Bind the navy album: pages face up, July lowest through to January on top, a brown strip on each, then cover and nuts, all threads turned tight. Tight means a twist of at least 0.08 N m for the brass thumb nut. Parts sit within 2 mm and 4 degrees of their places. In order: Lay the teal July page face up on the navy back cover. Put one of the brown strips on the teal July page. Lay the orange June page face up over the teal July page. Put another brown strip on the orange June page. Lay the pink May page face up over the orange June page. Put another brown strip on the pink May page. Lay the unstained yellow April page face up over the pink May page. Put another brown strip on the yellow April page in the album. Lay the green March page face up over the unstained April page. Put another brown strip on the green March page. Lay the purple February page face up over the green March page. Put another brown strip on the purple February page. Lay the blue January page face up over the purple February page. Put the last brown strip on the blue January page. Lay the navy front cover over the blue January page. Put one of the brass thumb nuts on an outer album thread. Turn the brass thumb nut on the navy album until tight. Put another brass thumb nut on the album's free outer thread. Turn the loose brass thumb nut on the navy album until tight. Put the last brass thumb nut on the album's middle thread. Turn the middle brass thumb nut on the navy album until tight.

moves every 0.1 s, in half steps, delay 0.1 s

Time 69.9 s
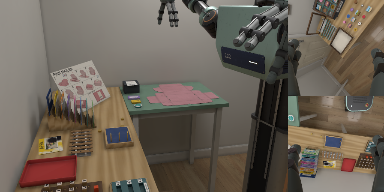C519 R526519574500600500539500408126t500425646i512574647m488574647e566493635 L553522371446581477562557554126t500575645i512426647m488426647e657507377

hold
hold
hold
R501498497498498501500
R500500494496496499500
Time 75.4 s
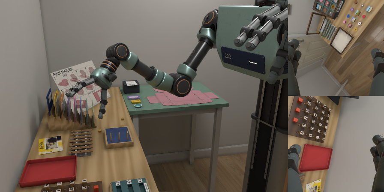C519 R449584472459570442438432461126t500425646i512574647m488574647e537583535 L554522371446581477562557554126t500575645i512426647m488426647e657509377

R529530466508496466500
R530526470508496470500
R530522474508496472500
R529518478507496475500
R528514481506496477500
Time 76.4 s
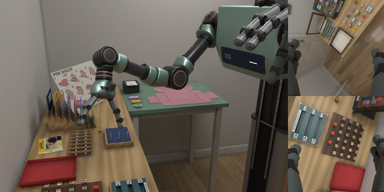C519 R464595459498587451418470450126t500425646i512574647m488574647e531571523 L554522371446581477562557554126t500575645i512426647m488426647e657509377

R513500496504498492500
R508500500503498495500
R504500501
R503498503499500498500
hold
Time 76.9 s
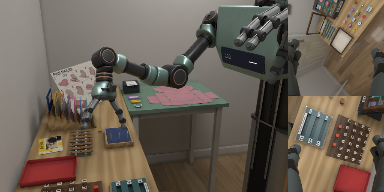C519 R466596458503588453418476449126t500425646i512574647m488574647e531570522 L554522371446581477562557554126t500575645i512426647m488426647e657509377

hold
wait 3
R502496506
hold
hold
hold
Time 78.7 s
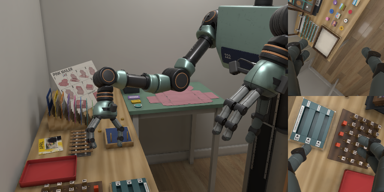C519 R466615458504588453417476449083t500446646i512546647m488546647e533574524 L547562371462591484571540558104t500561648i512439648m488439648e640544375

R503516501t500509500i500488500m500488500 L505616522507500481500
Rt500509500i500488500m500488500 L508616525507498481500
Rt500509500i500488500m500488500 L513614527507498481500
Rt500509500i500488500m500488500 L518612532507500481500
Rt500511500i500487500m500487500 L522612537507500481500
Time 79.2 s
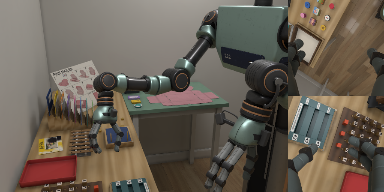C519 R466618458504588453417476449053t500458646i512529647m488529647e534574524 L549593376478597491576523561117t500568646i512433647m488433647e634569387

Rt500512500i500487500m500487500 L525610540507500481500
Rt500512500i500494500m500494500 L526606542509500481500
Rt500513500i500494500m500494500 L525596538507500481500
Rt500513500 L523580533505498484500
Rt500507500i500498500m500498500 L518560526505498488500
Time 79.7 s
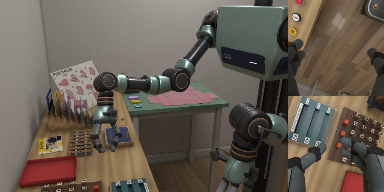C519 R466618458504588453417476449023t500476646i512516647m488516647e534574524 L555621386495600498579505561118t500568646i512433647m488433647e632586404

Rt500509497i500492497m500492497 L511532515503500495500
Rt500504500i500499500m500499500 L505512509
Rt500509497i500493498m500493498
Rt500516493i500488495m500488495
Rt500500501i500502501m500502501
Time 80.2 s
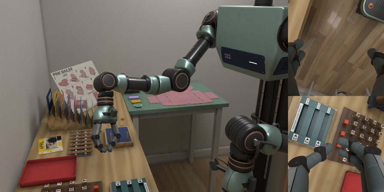C519 R466618458504588453417476449008t500486645i512511646m488511646e534574524 L557628389499600500579501562118t500568646i512433647m488433647e632590410

Ri500506502m500506502
hold
L503494503
hold
hold
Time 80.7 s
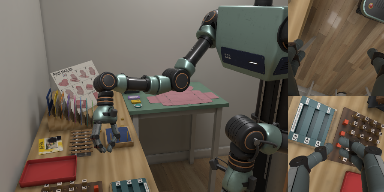C519 R466618458504588453417476449009t500486646i512513647m488513647e534574524 L557627389499600499579501562118t500568646i512433647m488433647e632590410

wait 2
B501495497
B504487491
B507476484
B509467477
B511457471
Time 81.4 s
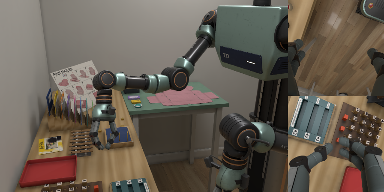C519 R463617464502588453416476451010t500486646i512513647m488513647e531574530 L552627393498600500580501560118t500568646i512433647m488433647e626590414

B512450466
B514442462
B515439459
B516434455
B516432453
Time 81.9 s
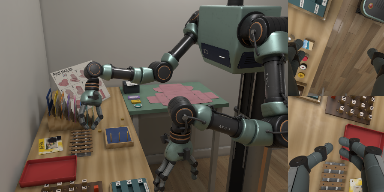C519 R441618508497588453411476462010t500486646i512513647m488513647e518574564 L521627426499600500587501549118t500568646i512433647m488433647e598590436

B516431452
B516431453
B516433455
R506496500 B515437457
L503498497500500500500 B514441459
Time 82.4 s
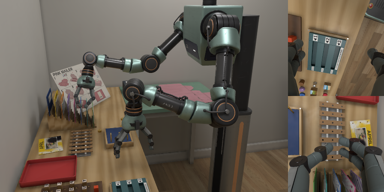C519 R424618564490588454406476476010t500486646i512513647m488513647e508575611 L490627470499600500594501535118t500568646i512433647m488433647e566590471

B513447463
B511456470
B510463475
B507473481
B505483488
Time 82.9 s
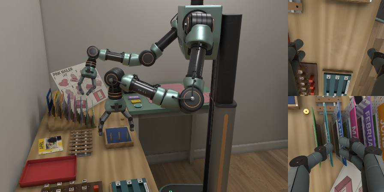C519 R416618616483588455403476489010t500486646i512513647m488513647e506575646 L469627514499600499598501522118t500568646i512433647m488433647e545590501

B502492494
hold
L503500495
hold
hold
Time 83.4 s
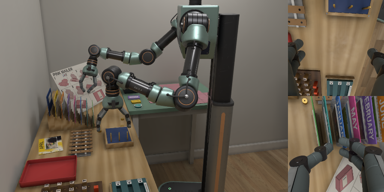C519 R416618624482588456403476492010t500486646i512513647m488513647e506575652 L466627521499600500598501520118t500568646i512433647m488433647e542590506

R502500506500502500500
hold
R503498501
hold
hold
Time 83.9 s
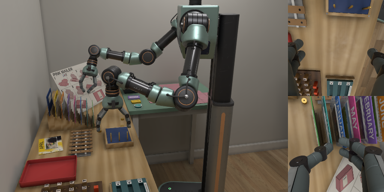C519 R416618624482588457403476492010t500486646i512513647m488513647e506575652 L466627521499600500598501520118t500568646i512433647m488433647e542590506

hold
R500516506
R497530511
R497524511
R500506506
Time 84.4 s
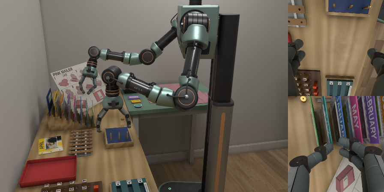C519 R415621624482588457403476492010t500486646i512513647m488513647e505574653 L466627521499600500598501520118t500568646i512433647m488433647e542590506

hold
hold
hold
R505512496
R506528494
R508532491
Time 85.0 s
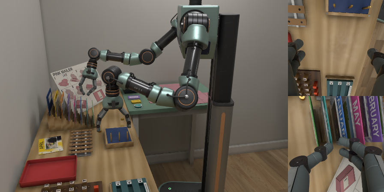C519 R415623625482588457403476492010t500486646i512513647m488513647e505574653 L466627521499600500598501520118t500568646i512433647m488433647e542590506

R506528494
R505524494
R505522496
hold
hold
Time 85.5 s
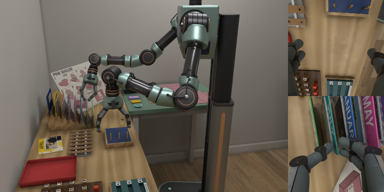C519 R416631623482588457403476492010t500486646i512513647m488513647e506575653 L466627521499600500598501520118t500568646i512433647m488433647e542590506

hold
R503498501
Rt500505500i500496500m500496500
Ri500495500m500495500
Rt500506500i500495500m500495500
Rt500506500i500495500m500495500
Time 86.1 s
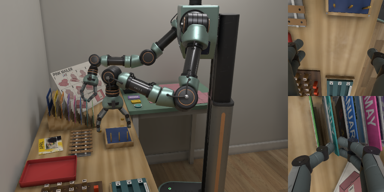C519 R416632623482588457403476492003t500490646i512510647m488510647e506575653 L466627521499600500598501520118t500568646i512433647m488433647e542590506

Rt500501500i500499500m500499500
Rt500508496i500494497m500494497
Rt500515492i500488494m500488494
R502494499501498497500t500520488i500485492m500484492
R500488500502496493500t500518489m500485493
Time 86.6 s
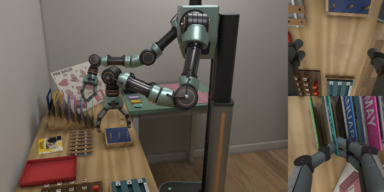C519 R416632623482588457403476492000t500493645i512507646m488508646e506575653 L466627521499600500598501520118t500568646i512433647m488433647e542590506

R500478500503494489500t500519490i500485493m500485493
R501472502502494485500t500518490
R501450502499494484500
R499426503495494485500
R501404502491496490500
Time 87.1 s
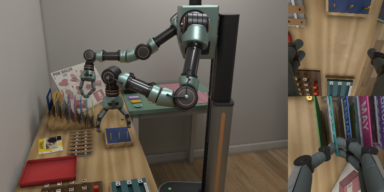C519 R415624622495590457402488487000t500493645i512507646m488507646e499567653 L466627521499600500598501520118t500568646i512433647m488433647e542590506

R503396503488498495500
R504414505489500497500
R503438503491500499500
R503468501
hold
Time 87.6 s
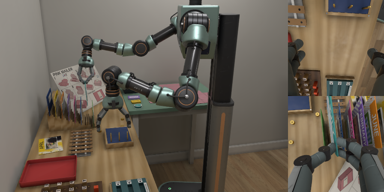C519 R415604623498587450401491487000t500493645i512507646m488507646e496562656 L466627521499600500598501520118t500568646i512433647m488433647e542590506

hold
hold
R510498493499508490500 L493490519502508506500
R516500485498516480500 L480484538504516511500
R523502472496526468500 L466476559506526519500
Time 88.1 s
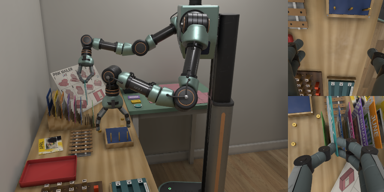C519 R416603621501586449401495490000t500493645i512507646m488507646e495561655 L464626523496600501599503516118t500568646i512433647m488433647e542590507

R527504466496534459500 L455472572508534525500
R530504461496540453500 L449466585511540528500
R530502463496542453500 L446464590511544530500
R534504460495542451500 L445464592511544530500
R534504460495542449500 L444464591512544532500
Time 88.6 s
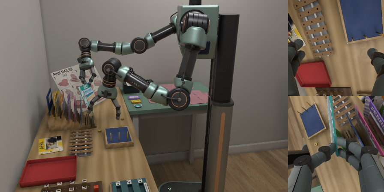C519 R423604612515581444408533522000t500493645i512507646m488507646e493557653 L451619543476596514595526484118t500568646i512433647m488433647e537595522

R532504461495542449500 L444464589512544532500
R532502463495542451500 L446466588509544531500
R532504463496540453500 L448468583509540529500
R530504468496534459500 L455472572510534524500
R523500474497526470500 L467476556508526519500
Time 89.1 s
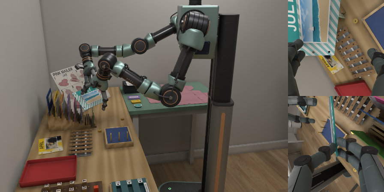C519 R430606601526569433444567548000t500493645i512507646m488507646e494558651 L436610566462586534574551455118t500568646i512433647m488433647e530596539

R519500481497518478500 L478484538506518513500
R512498490498510488500 L491492519502510508500
hold
R504496501 L503496501
hold
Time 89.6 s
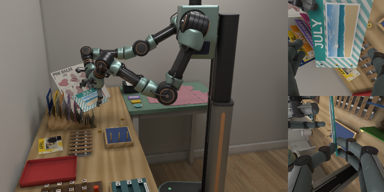C519 R433606598527565429459575552000t500493645i512507646m488507646e496561649 L432608573459581542564558449118t500568646i512433647m488433647e527595544

hold
L495514506502498499500
L490530509
L489534512502498499500
L489526512
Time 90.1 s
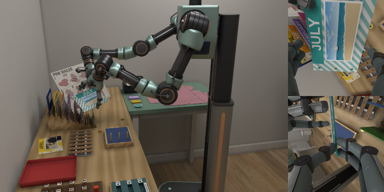C519 R433606598527565429459575552000t500493645i512507646m488507646e496561649 L430612574459581542564558450118t500568646i512433647m488433647e527596544

L494514508
hold
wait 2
Lt500494500i500507500m500507500
Li500510500m500510500
Li500504500m500504500
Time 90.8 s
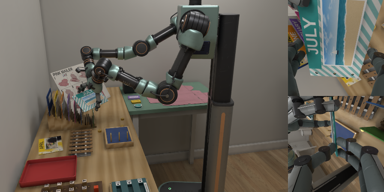C519 R433606598527565429459575552000t500493645i512507646m488507646e496561649 L429615576459581542565558451116t500567646i512435647m488435647e527596546

Lt500501500i500498500m500498500
Lt500498501i500500501m500500501
Lt500494502i500505501m500505501
Lt500491502i500508501m500508501
hold
Lt500492501i500507501m500507501
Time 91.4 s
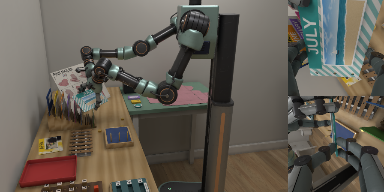C519 R433606598527565429459575552000t500493645i512507646m488507646e496561649 L429615576459581542565558451107t500563646i512439647m488439647e527596546

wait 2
Rt500509496i500492497m500492497
Rt500499500i500499500m500499500
Rt500499500i500501500m500502500
Rt500498500i500503500m500503500
Rt500497500i500504500m500504500
Ri500504500m500504500
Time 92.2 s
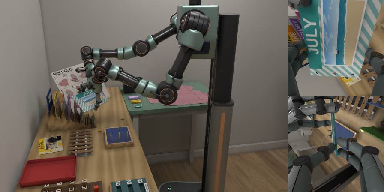C519 R433606598527565429459575552001t500491645i512509646m488509646e496561649 L429615576459581542565558451106t500563646i512440647m488440647e527596546

Rt500497500m500502500
Rt500498500m500502500
Rt500498500
hold
R502494506 L509504495499498498500
R499488511 L521514485500492494500
R497482518 L540524479499480484500
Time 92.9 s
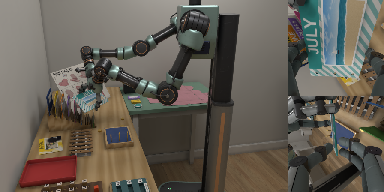C519 R433606598527565429459575552010t500486646i512513646m488513646e496561650 L430615575459581541566558451106t500563646i512440647m488440647e528596546

R498478520 L559528480500466473500
R498478521 L574530481499456463500
R499484517 L579530484500452458500
R500490513 L581530483499450456500
R502494506 L582534481501448456500
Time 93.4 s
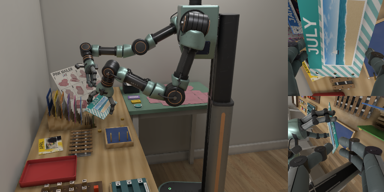C519 R431601603527565429459575552010t500486646i512513646m488513646e495559652 L446623569472591530591535479106t500563646i512440647m488440647e536598547

L578532480500450458500
L576532481500454460500
L560532485501464468500
L533536492498480482500
L516530497500492492500
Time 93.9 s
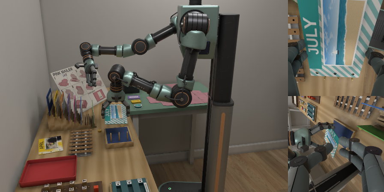C519 R431601603527565429459575552010t500486646i512513646m488513646e494559652 L464633565493597523599503517106t500563646i512440647m488440647e544600547

hold
L502502499500500500500
hold
hold
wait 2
R504498501
